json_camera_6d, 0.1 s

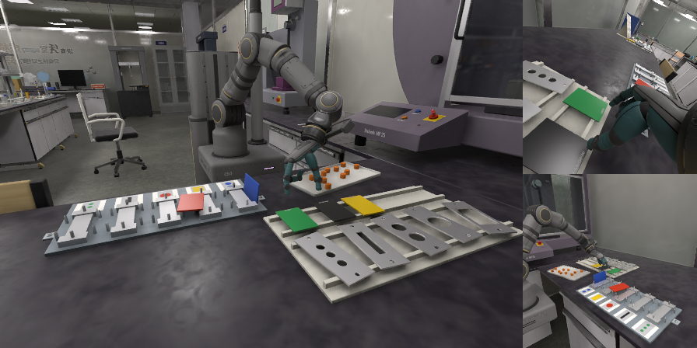R 95 33 623, 13 99 -1, -94 12 -31, 46, tips 13 -1 104, 13 79 105, 5 36 63. Base. Camera 1112, -1 -94 -35
{"arm": {"position": [0.095, 0.033, 0.623], "rotation": [0.310, -0.048, -0.949, -0.942, 0.119, -0.314], "gripper": 0.046, "thumb": [0.013, -0.001, 0.104], "index": [0.013, 0.079, 0.105], "middle": [0.005, 0.036, 0.063]}, "base": [0.000, 0.000, 0.000]}

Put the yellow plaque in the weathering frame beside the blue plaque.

{"arm": {"position": [0.173, 0.032, 0.626], "rotation": [0.301, -0.032, -0.953, -0.945, 0.124, -0.303], "gripper": 0.046, "thumb": [0.013, -0.001, 0.104], "index": [0.013, 0.078, 0.106], "middle": [0.005, 0.036, 0.062]}, "base": [0.000, 0.000, 0.000]}
